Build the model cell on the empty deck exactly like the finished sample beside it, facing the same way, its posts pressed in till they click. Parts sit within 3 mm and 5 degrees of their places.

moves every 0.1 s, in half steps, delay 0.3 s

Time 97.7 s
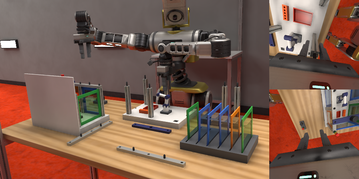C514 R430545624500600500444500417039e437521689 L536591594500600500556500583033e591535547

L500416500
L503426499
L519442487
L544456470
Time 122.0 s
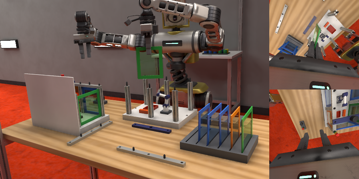C514 R430545624500600500444500417039e437522688 L510537554500600500526499596002e579501559

L470526539499526502500
L485538520501514503500
L494540506
L500526500
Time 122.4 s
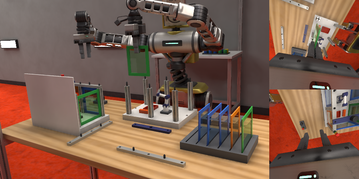C514 R430545624500600500444500417039e437522688 L500539567500600500554500584002e569501564

hold
L500500500
hold
hold
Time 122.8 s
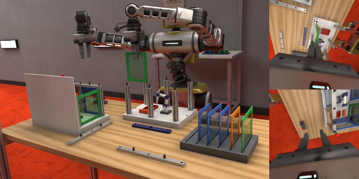C514 R430545624500600500444500417039e437522688 L499544568500600500556500583002e570504563

L501502498
L501506498
L501508498
L501510498
L500510500
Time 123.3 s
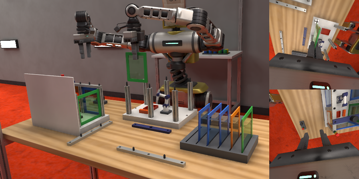C514 R430545624500600500444500417039e437522688 L499545567500600500556500583002e570504562

L500510500
L500510500
L500512500
L500512500
